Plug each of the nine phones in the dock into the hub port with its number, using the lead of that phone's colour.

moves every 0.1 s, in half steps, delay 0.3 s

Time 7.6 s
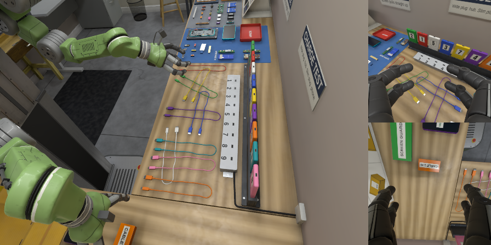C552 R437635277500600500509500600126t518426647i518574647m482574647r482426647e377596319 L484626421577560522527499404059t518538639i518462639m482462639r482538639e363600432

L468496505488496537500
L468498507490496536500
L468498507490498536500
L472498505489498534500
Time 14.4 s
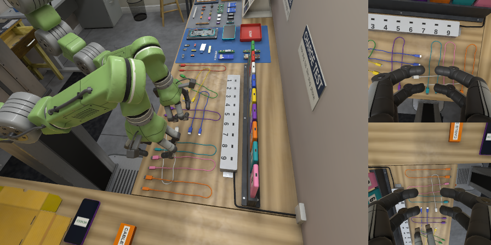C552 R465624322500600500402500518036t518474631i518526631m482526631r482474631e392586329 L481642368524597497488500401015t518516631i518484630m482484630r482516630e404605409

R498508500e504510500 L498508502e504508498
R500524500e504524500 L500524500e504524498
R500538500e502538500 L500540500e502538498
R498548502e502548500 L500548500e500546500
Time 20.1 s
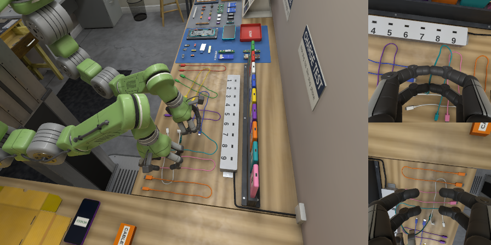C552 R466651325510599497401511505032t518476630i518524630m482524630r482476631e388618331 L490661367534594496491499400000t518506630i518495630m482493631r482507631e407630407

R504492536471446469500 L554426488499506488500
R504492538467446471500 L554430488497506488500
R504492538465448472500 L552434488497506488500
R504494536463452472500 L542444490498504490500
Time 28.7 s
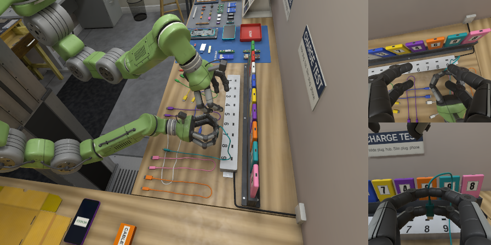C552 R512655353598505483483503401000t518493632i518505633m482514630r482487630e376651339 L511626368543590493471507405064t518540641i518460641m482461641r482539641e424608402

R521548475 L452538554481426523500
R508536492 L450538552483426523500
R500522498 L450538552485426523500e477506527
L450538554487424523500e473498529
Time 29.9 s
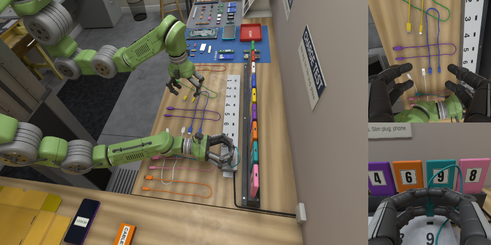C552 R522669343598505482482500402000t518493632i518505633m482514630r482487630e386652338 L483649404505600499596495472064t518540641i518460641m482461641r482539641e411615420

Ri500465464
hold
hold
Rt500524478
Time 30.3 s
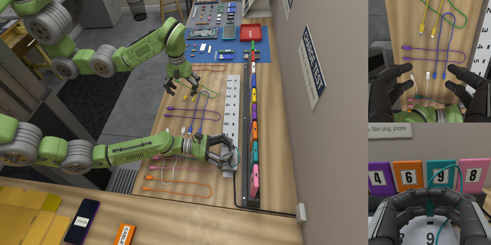C552 R522669343598505482482500402000t518493632i518505633m482514630r482487630e386652338 L480652407500600500598500483064t518540641i518460641m482461641r482539641e408616422

Rm500467473 L496496498
Rr500533473
R496496498i500465463
hold
R498498500m500467472r500533472
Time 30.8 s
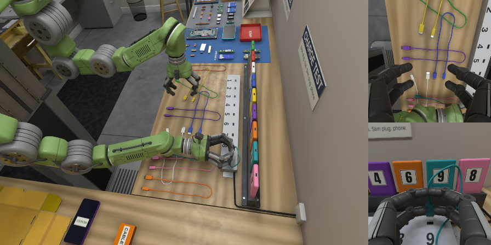C552 R522669343598505482482500402000t518493632i518504633m482514630r482487630e386652338 L480651407500600500598500482064t518540641i518460641m482461641r482539641e408616422

hold
R500504500498500500500
R502512500
R502518500498498500500
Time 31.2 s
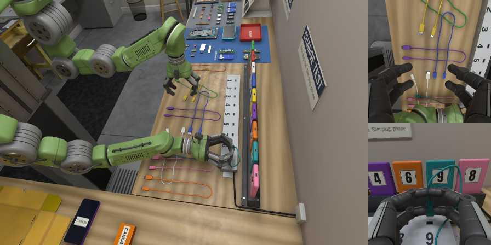C552 R522669342598505482482501402000t518493632i518504633m482513631r482487630e386652338 L479651407500600500598500482064t518540641i518460641m482461641r482539641e408615421

R502516500
R500514500
R498510500
R496512500
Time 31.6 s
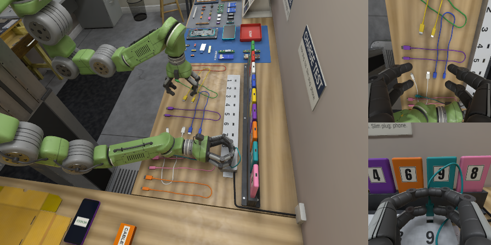C552 R523671343598505482482499402000t518493632i518504633m482513631r482487630e387653338 L479651407500600500598500482064t518540641i518460641m482461641r482539641e408615421

R496516500500500500500
R494522500
R492528500
R492534500
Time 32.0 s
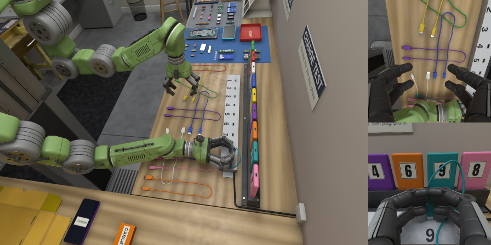C552 R523673343598505483483499401000t518493632i518504633m482514631r482487630e388653339 L479651407500600500598500482064t518540641i518460641m482461641r482539641e408615421

R492534498
R492536498
hold
L502500498
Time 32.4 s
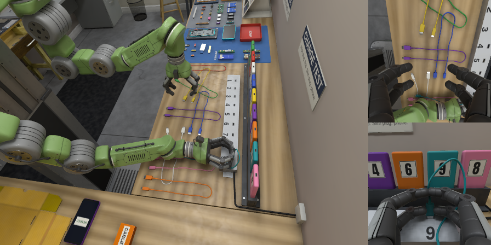C552 R523674343598503483483499402000t518493632i518504633m482514631r482487630e388653339 L479651407500600500598500482064t518540641i518460641m482461641r482539641e409616421

hold
hold
R494518498t500522480i500468467m500469475r500530476 Lt500496496i500505493m500505493r500495493
R494510500t500509490i500485484m500482488r500517489 Lt500488490i500511490m500511490r500489490
R496504500t500492498i500508495m500500498r500499498 Lt500488491i500511491m500511491r500489491
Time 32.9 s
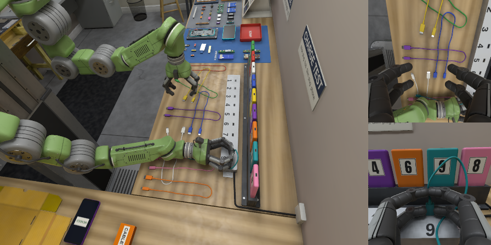C552 R522676343598503483483499402000t518493632i518504633m482514631r482487630e388653339 L479651407500600500598500482064t518540641i518460641m482461641r482539641e409616421

R496502498t500498498i500505497m500496500r500503500 Li500510495m500510495r500490495
R494498498t500492501i500512500m500501501r500497501 Li500508498
R492494500t500490501i500515501m500507500r500492501 Lt500498500m500505500r500495500
R482490503t500485501i500517501m500515499r500485500 Lt500497499i500505500m500505500r500495500
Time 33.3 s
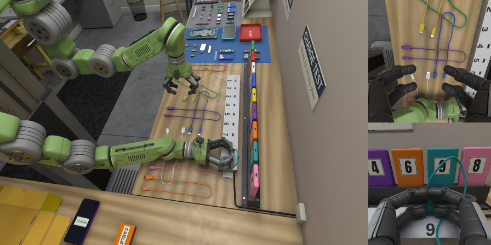C552 R522676343598505483483499402000t518491630i518505631m482514630r482487630e388653339 L479652407500600500598500482043t518530633i518470632m482470632r482530632e409616421

R468488505t500484502i500517501m500519500r500482500 Lt500494499i500505500m500505500r500495500
R454486508500500500500t500485505i500517508m500518507r500483507 Lm500504500r500496500
R448480508500500504500t500486510i500514511m500513511r500487511 Lt500496500
R446468508503502514500 Lt500497500
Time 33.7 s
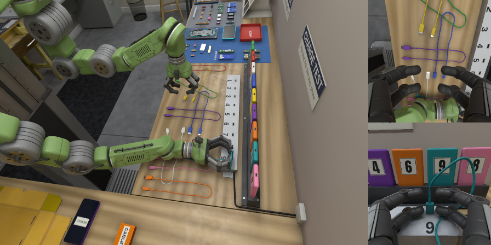C552 R521675343598505483483499401026t518479631i518521630m482521630r482479631e385654338 L480651407500600500598500482031t518526631i518478631m482478631r482522631e409615421

R448454508505502524500 Lt500500499i500502499m500502499r500498499
R450444510507502530500i500501501m500500501r500500501 Lt500499500i500500501m500501500r500499500
R452442510507500534500 Lt500499500i500502499m500502499r500498499
R454446504510502538500 Li500499501m500499501r500501501
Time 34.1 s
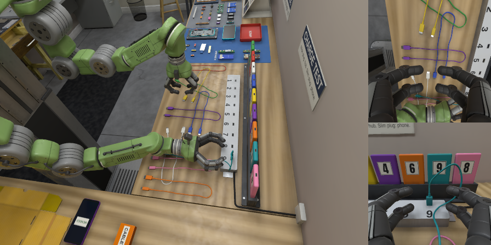C552 R511671345598510482482499402063t518461640i518539641m482540640r482460641e375654337 L479651407500600500598500482022t518520631i518482630m482481630r482519631e409615421

R456452496510502538500e496468498 L498500498i500499500
R457460486516506535500 L491504482500512500500
R457466476523512533500 L480508463500524500500
R456476464531520533500 L472512445500540498500
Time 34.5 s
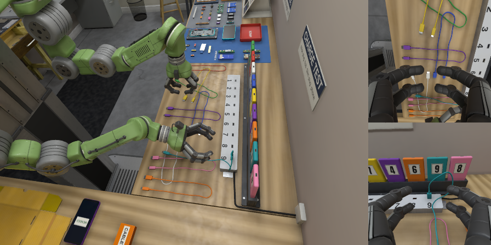C552 R500661346592534483481500402064t518460642i518540641m482540641r482460642e368645336 L479651407500600500598500482020t518519630i518483630m482483630r482517630e409615421

R458484454537528530500t500502498i500498497m500498497r500502497 L467516435500552498500
R460490446541536528500t500506493i500492490m500492490r500508490 L465518431500566498500
R459492442543542528500t500512490i500488490m500488490r500512490 L467518431500574500500
R459494442543548528500i500490493m500490493r500510493 L467518431500578500500e487514481
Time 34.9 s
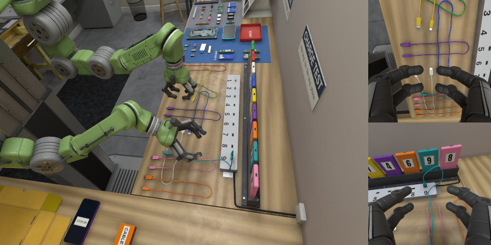C552 R491654342580558484473510404064t518460642i518540641m482540641r482460642e369640335 L476653400500600500594500466021t518519630i518482631m482481631r482518631e406617419

R459494442541550528500i500497497m500497497r500503497 L467516431500578498500
R461496440539552528500t500502498i500497499m500497499r500503499 L467518431500576498500
R461494440535554528500t500500502i500496499m500496499r500504499 L465516431500576500500
R459494440533556531500t500503503i500484494m500484494r500517494 L465518433500570500500
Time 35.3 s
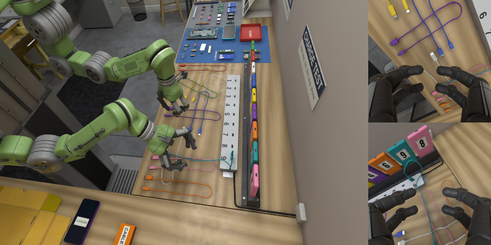C552 R482653331562577485445529422042t518471632i518529631m482529631r482471632e372635333 L470657385501600501565500424021t518519630i518481631m482481631r482518631e403619415

R459494442529556531500t500502499i500500501m500499500r500501500 L467516433500562500500
R459494442527556531500i500504502m500504502 L472514443498548500500
R459496442523556531500r500492503e541468472 L476510457498534500500
R462494444519552531500e543470470 L485506477500518498500
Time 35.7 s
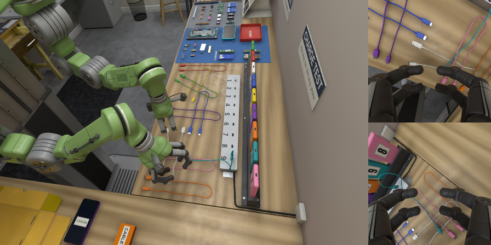C552 R473653319539591489415531457033t518473633i518522629m482522629r482478629e379628330 L463661370502600501515501401021t518519630i518481631m482481631r482518631e400620411

R464496450515546531500
R470496459511536526500 L498500500498500500500
R477498471507526520500
R487496485502514510500
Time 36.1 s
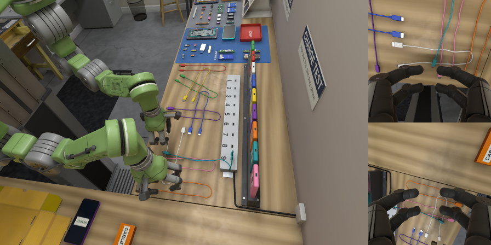C552 R465652307515599496401515498035t518475630i518525631m482526631r482475631e387622325 L459664361502600501488501401021t518519630i518481631m482481631r482518631e399620408

L498498504500500500500
hold
L498498502
hold
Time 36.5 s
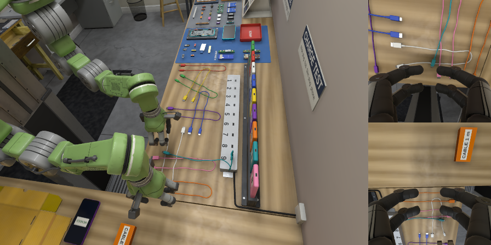C552 R460652300500600500402500519035t518474630i518526631m482526631r482474631e390615321 L459664360502600500488500401021t518519630i518481631m482481631r482518631e399620408

hold
R498500502 L500500502
hold
hold
hold
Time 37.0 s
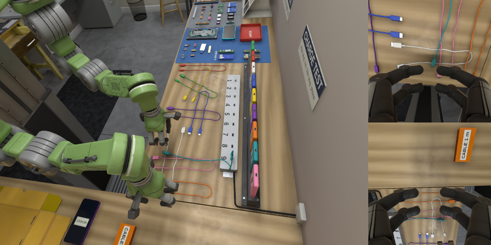C552 R460651300500600500402500519035t518474630i518526631m482526631r482474631e390615321 L459664360502600500487500401021t518519630i518481631m482481631r482518631e399620408

L516498491498506494500t500499500i500501499m500501499r500499499
L537500478498510490500t500497499i500504498m500505498r500495498
L561502465495516486500t500498500i500502500m500502500r500498500
R500500502 L574506457495520482500t500499500i500502500m500502500r500498500
L580514454495522480500t500497499i500505498m500505498r500495498
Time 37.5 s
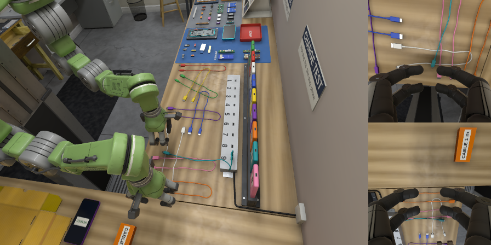C552 R460652300500600500402500519035t518474630i518526631m482526631r482474631e390615321 L460664360504600499486500401021t518519630i518482630m482482631r482518631e400620407

L578524455493520480500t500501500i500501500m500501500r500499500
L566542461493516482500t500500501i500499501m500499501r500501501
L551558472495512486500
L527558485496508492500
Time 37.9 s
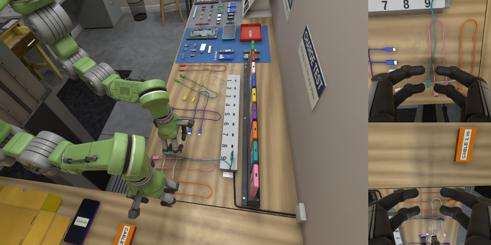C552 R460652300500600500402500519035t518474630i518526631m482526631r482474631e390615321 L475666351514599496473500404015t518516630i518485629m482485630r482515630e408621401

L510546496r500501500
L500526500498500496500
L498508502
hold
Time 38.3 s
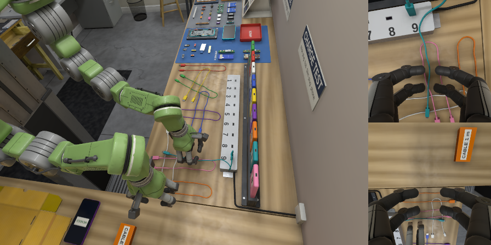C552 R460652300500600500402500519035t518474630i518526631m482526631r482474631e390615321 L486675345521597493465501406015t518516631i518485630m482485630r482515631e413624397

hold
L500504504500494500500
L500512504500486500500
L500520504498482500500
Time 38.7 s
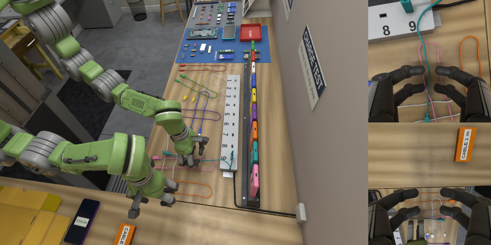C552 R460652300500600500402500519035t518474630i518526631m482526631r482474631e390615321 L487680345523597492464500407015t518516631i518484630m482485631r482516631e412626398

L498526504498484498500
L498530504500490498500
L498528502500496500500t500497500i500502500m500503500r500497500
L498518502t500495500i500505500m500505500r500495500
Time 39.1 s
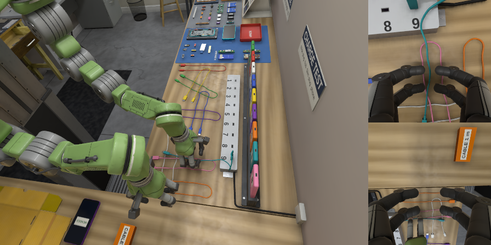C552 R460652300500600500402500519035t518474630i518526631m482526631r482474631e390615321 L488682345523597493472500404015t518516631i518484630m482485631r482516631e412627397

Lt500495500m500505500r500495500
L498502502t500496500i500505500m500505500r500495500
Lt500497500i500505500m500505500r500495500
L498498502t500497500i500505500m500505500r500495500
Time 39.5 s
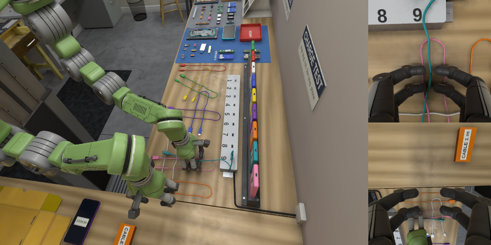C552 R460652300500600500402500519035t518474630i518526631m482526631r482474631e390615321 L488688345524597494476500403011t518513631i518486630m482487631r482514631e412629397

Lt500496500i500505500m500505500r500495500
Lt500496500i500505500m500506500r500494500
Lt500495499i500506499m500507499r500494499
Lt500499499i500502499m500503498r500497498
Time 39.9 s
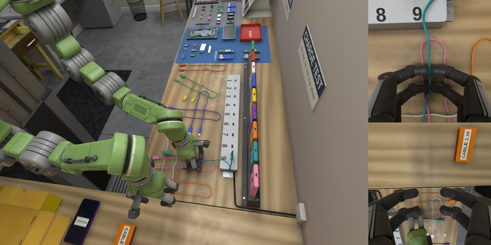C552 R460652300500600500402500519035t518474630i518526631m482526631r482474631e390615321 L488688345524597494476500403001t518509631i518492631m482492631r482509631e412629398

Lt500496497i500506496m500507495r500493495
Lt500493495i500510494m500511493r500489493
Lt500491495i500512493m500513492r500487492
Lt500492495
